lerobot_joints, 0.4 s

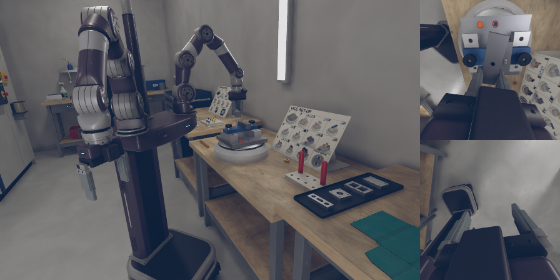R joints 54 13 26 103 0 38 -54, 269 -479 255, 0 0 -100, 0 -100 0, 94. L joints 54 7 25 111 0 36 75, 251 447 265, 0 0 -100, 78 62 0, 32. Torso joints 730. Base. Camera 783 -824 537, -48 83 -30, 87 48 -6
{"right_j1.pos": 54.3, "right_j2.pos": 13.3, "right_j3.pos": 25.7, "right_j4.pos": 102.9, "right_j5.pos": 0.0, "right_j6.pos": 38.2, "right_j7.pos": -54.3, "right_grip.pos": 100, "left_j1.pos": 53.6, "left_j2.pos": 7.0, "left_j3.pos": 25.3, "left_j4.pos": 111.4, "left_j5.pos": 0.1, "left_j6.pos": 36.5, "left_j7.pos": 74.8, "left_grip.pos": 34, "t1.pos": 730.5, "forward.pos": 0.0, "left.pos": 0.0, "turn_left.pos": 0.0}

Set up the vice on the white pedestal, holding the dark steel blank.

{"right_j1.pos": 54.3, "right_j2.pos": 13.4, "right_j3.pos": 25.7, "right_j4.pos": 102.8, "right_j5.pos": 0.0, "right_j6.pos": 38.2, "right_j7.pos": -54.4, "right_grip.pos": 100, "left_j1.pos": 51.6, "left_j2.pos": 6.9, "left_j3.pos": 26.2, "left_j4.pos": 112.2, "left_j5.pos": -0.3, "left_j6.pos": 34.7, "left_j7.pos": 82.1, "left_grip.pos": 0, "t1.pos": 730.7, "forward.pos": -0.1, "left.pos": -0.1, "turn_left.pos": 0.0}
